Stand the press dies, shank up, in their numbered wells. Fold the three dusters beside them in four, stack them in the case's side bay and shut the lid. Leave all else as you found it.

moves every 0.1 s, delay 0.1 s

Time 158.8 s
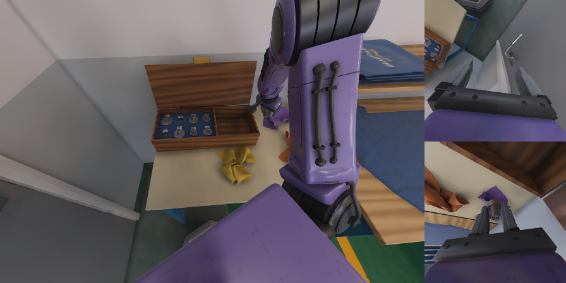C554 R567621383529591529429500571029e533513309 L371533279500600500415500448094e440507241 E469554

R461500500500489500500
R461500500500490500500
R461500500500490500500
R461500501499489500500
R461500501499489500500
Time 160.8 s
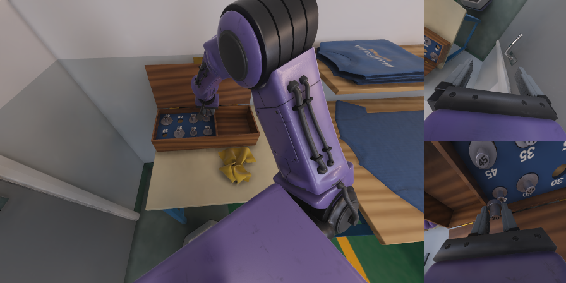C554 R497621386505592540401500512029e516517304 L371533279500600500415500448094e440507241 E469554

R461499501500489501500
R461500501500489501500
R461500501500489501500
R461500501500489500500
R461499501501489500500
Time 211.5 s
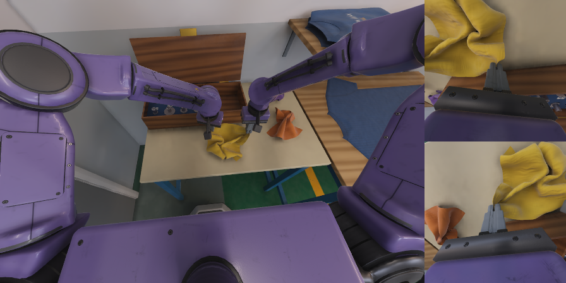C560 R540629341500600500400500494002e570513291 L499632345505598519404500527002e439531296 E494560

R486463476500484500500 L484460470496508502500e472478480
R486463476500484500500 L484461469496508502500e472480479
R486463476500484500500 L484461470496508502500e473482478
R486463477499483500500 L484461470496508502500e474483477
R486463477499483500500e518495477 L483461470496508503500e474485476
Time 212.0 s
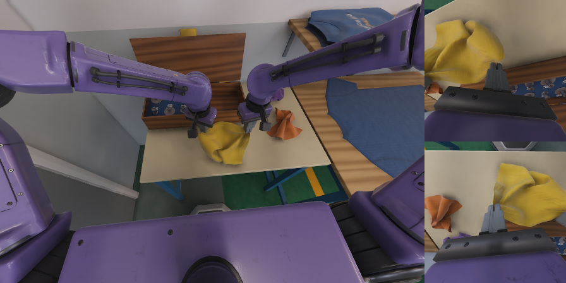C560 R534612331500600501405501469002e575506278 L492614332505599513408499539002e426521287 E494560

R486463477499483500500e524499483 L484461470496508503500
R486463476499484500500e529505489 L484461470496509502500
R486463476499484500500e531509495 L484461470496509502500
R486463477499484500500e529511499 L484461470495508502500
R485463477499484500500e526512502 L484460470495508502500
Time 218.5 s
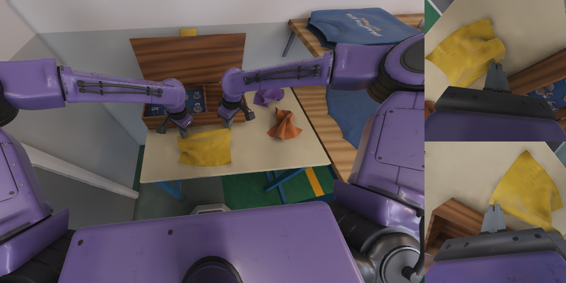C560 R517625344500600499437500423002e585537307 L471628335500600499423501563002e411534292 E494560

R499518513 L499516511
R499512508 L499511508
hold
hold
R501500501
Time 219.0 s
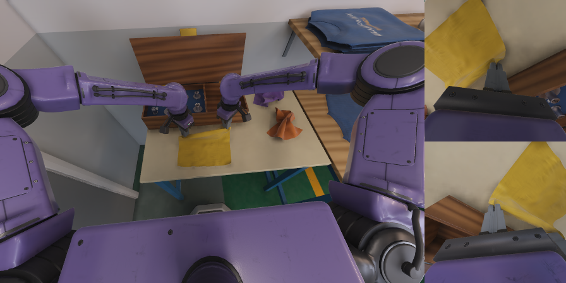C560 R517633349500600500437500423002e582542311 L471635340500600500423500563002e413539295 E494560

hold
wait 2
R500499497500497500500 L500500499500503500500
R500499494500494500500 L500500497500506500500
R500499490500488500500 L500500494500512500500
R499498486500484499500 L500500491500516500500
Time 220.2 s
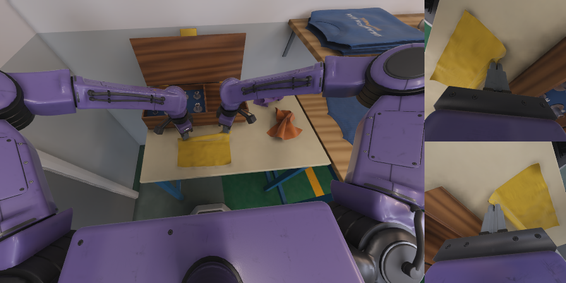C560 R517633342500600500464500407002e586543310 L471635336500600500447500585002e409541295 E494560

R499503484500479500500 L499502489500521500500
R499503485500478500500 L499503489500522500500
R499504485500478500500 L500504489500522500500
R499505485500479499500e504508501 L500504489500521501500e494508500
R499506485500479499500 L500504489500521501500
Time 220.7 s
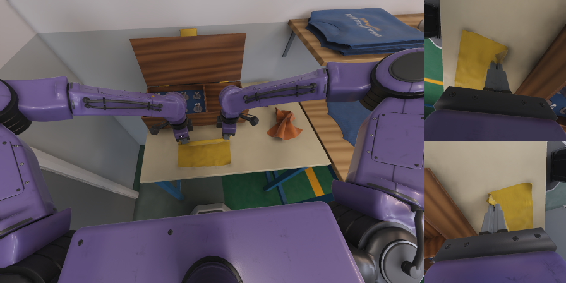C560 R516634335500600500498500400002e588544309 L471636331501600500478500598002e406543294 E494560

R499507485499479500500 L500504489500521500500
R499507486499479500500 L500505489499521500500
R499508486500479500500 L500506489499521500500
R499508487500479500500 L500507488500521500500
R498509486500479500500e502510503 L500507488500521500500e494509499
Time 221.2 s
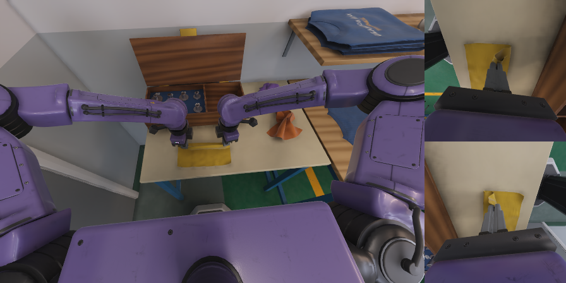C560 R516636329500600500527500404002e590547310 L471638326500600500508500600002e403546294 E494560

R498510487500479500500 L500508487500521500500e494510500
R499511487500480500500 L499508488500520500500e495510500
R499510490500483500500 L500508490500518500500e496507500
R500507492500487500500 L500506492500513500500e497506500
R499504495500491500500 L500504495500509500500
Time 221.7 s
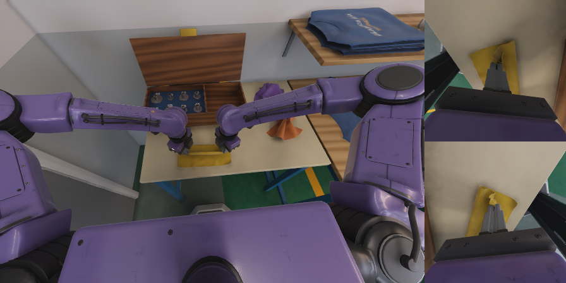C560 R515641323500600500557500418002e590552311 L471642321500600500540500592002e401550293 E494560

R500502497
R500501499
hold
hold
R500497504500502500500 L500497503500498500500
R501493508500505500500 L500493508500495500500
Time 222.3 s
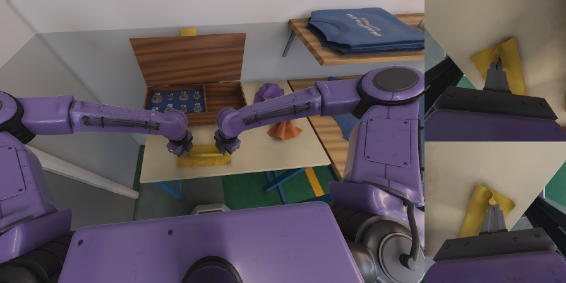C560 R515643321500600500565500424002e590552311 L471643319500600500549500587002e400551293 E494560

R501486515500510500500 L499486516500490500500
R502482521500513500500 L499482523500486501500
R502481525500516500500 L499481527500483501500
R502484526500518499500 L500484527500482500500
R502488526500520499500e496494500 L500487527500481500500e508495503
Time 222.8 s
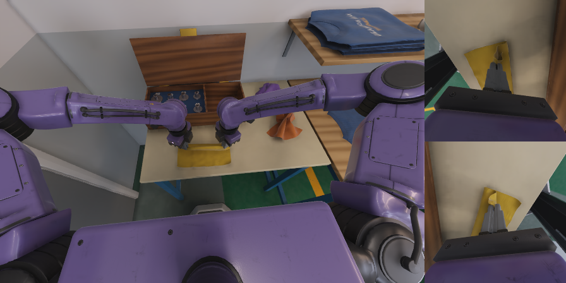C560 R515637328500600500553500415002e591549310 L471637327500600500534500594002e402547294 E494560

R502491527500520499500e496497501 L499491527500480500500e508498504
R501497529500519500500 L498497528500481500500e510501506
R501502532501517500500 L498503530501483500500e512504508
R500508533501515500500 L498508532501485501500e514508510
R500511533501513500500 L498511531501487501500
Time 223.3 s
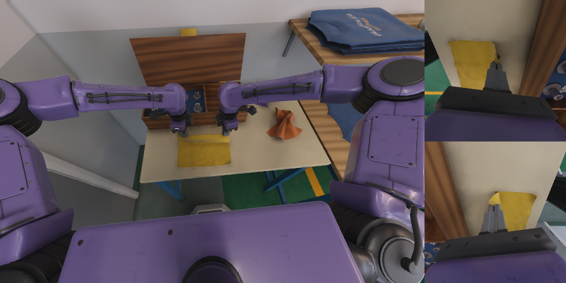C560 R516633341500600500525500403002e588548311 L470634339500600499506501600002e406547296 E494560

R500511526500510500500 L498511525500490500500
R500508518500507500500 L498509517500493500500
R500504505501502500500 L499504506501498500500
R500501494501498500500 L500501495501502500500
R501499483501494500500 L501498483501506500500
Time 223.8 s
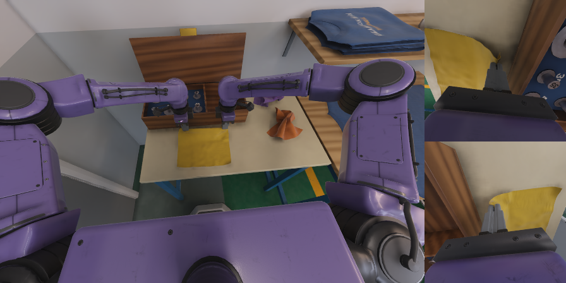C560 R515637351500600500511500401002e584550313 L470638349500600499491501600002e411550299 E494560

R501497475500491500500 L501497476500509500500
R501498471500489499500e511496495 L501497471500511501500
R501499469499488499500 L501498470499512501500
R500502468499486499500 L501501469499514500500e487499493
R499504469499483500500 L501504470499516500500e487503494
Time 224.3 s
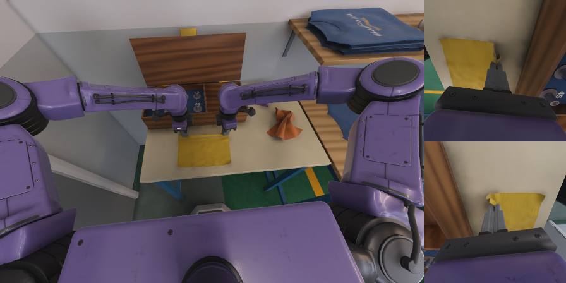C560 R516637341500600501524500403002e587549312 L470637339500600501504499600002e407547296 E494560

R498507470500482500500 L500508471500518500500
R498509472500482500500 L500510472500519500500
R498512474500483500500 L500512474500517500500
R499513477500485500500 L501512478499515500500
R499511483500489500500 L501510484499511500500
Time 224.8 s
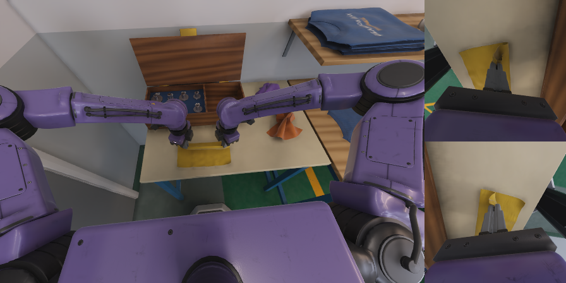C560 R515640328500600500549500413002e589550311 L471640326500600500531500595002e402549294 E494560

R499507489500493500500 L500507490500507500500
R500504495499496500500e501506501 L500504494
L499502498500501500500
L500500499
L500500500
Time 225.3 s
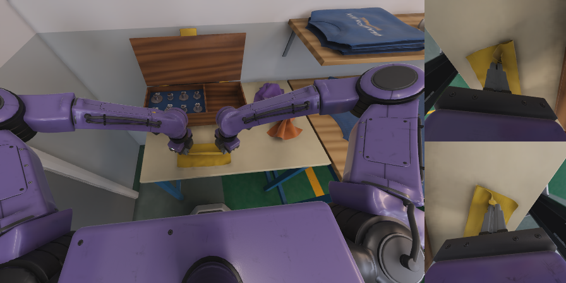C560 R515643323500600500559500419002e590552312 L471643322500600500541500591002e402550294 E494560

hold
hold
R500502497501499500500 L500502497500502500500
R500504495501497500500 L500504495500504500500
R500507491500495500500 L500507491500505500500
R499509490500494500500 L500508490500506500500
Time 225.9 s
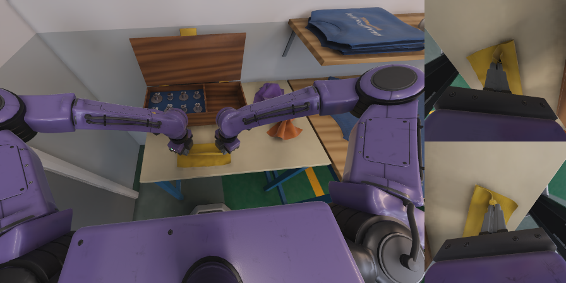C560 R515644322500600500559500419002e590552312 L471644321500600500542500591002e401550294 E494560

R499508491500495500500 L500508491500505500500
R500506493500496500528 L500506493500504500528e499506501
R500503496
hold
hold
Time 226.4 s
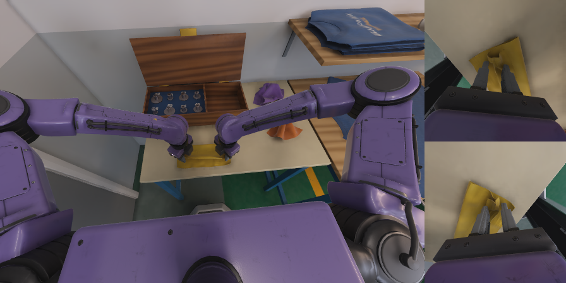C560 R515647319500600500565500424028e589554312 L471647317500600500549500587030e401552294 E494560

R500500500
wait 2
R501495500 L499495500
R503489500500500500505 L497489500500500500505
R506480500500502500500 L494480499500499500500
R509474501500504500500e514489490 L491474498500496500500
R511474502500509500500 L489473498500491501500
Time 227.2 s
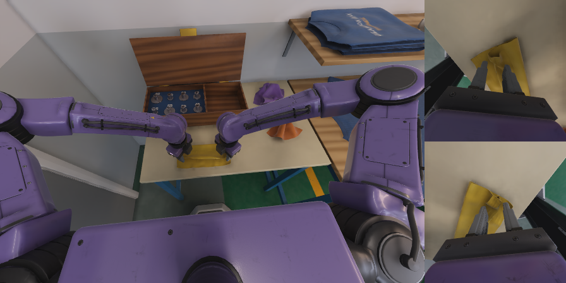C560 R515645318500600500565500424035e590552311 L470645317500600500549500587035e399550293 E494560

R512477502500513500504 L487477499500486501505
R512480503500515500500 L487481499500485500500e488490486
R512483503500515500500 L487484499500486500500e487493486
R509487502499511500500 L490487499500489500500
R506492501499508499500 L493491499500492501500
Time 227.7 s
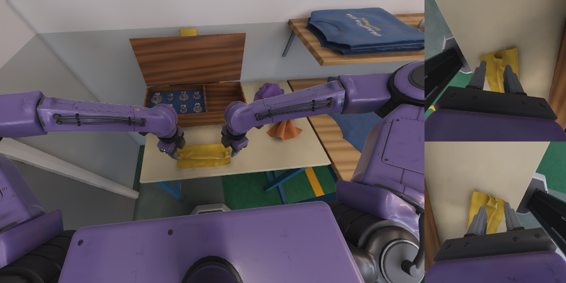C560 R521634320500600501550501413039e597546306 L464634317500600500532500595040e394544286 E494560

R504496501
hold
hold
hold
hold
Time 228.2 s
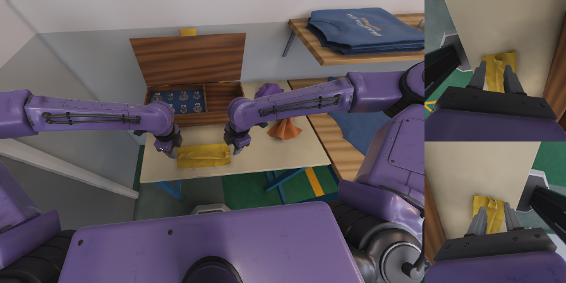C560 R523631320500600500543500410039e598545304 L463631316499600500525500597040e393543284 E494560

R498503502501502500500 L501503502500498499500
R496506505501505500497 L502507505500495499495
R493512509500510500500 L503513509500490500500
R491517512500514501494 L505518513500486500496
R489521515500517501500 L507522515500483500500
R489522516500518500500e482510513 L507524516500482500500
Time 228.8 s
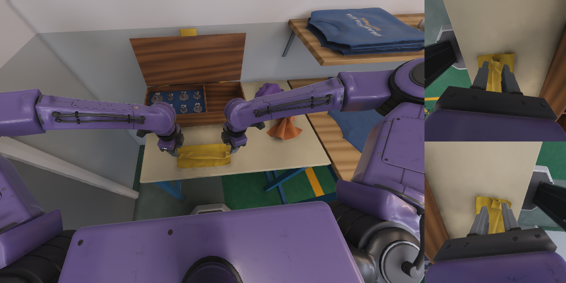C560 R521634322501600500536500407032e595545307 L463634319500600500517500599031e396544287 E494560

R489521514500516500500 L506523514500484500500
R490520512500513500500 L505522511500486500500e510511512
R494518507501508501500 L503518507501491500500
R497516503501504500497 L502514504501496500497
R500513500501501500497 L501511501
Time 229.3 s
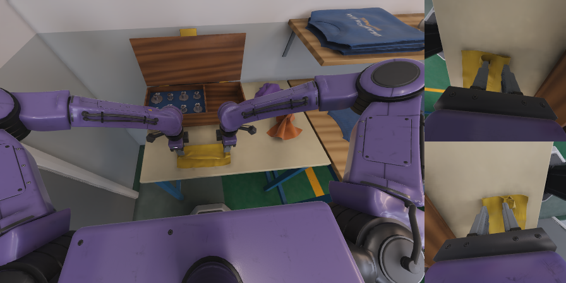C560 R516644328500600500512500401032e588550312 L466645325500600499492501600031e402548293 E494560

R500511500 L500509500
R500508500 L500507500
R500506500 L499505500
hold
hold
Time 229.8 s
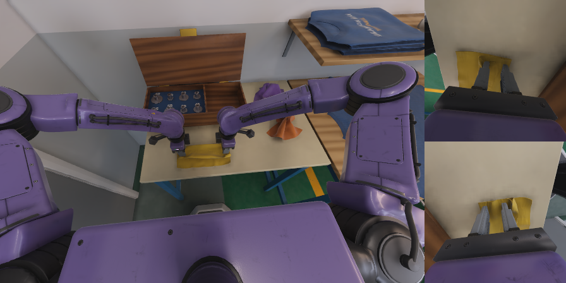C560 R516650329500600500510500401029e586552313 L466650326500600500490500600028e403550295 E494560

hold
R500501500 L501501499
R500501500499500500512 L501501499500500499511
R500501497 L500501497
R501501495500500501510 L500501495500500500512
R501501493 L500501493
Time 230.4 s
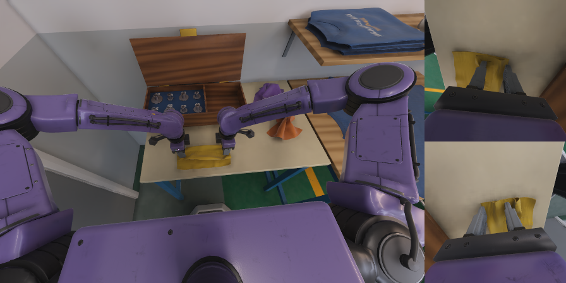C560 R516650329500600500510500401041e586552313 L466650325500600500490500600039e402550295 E494560

R501500493500500500511 L500501492500500500512
R501500492 L500501492
R501501492500500500511e503502499 L500501492500500500511
R500501492 L500501492
R501500492500500500511 L500501492500500500511
